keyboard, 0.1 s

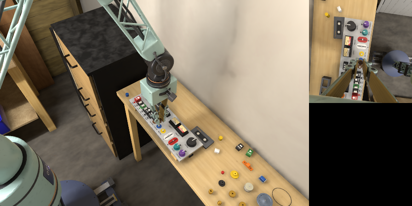R 5 843 597, 1 100 -2, -82 0 -57, 16. Base. Camera 947, -2 78 63, 100 2 0

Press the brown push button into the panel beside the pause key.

> a6 f4 w7 x7
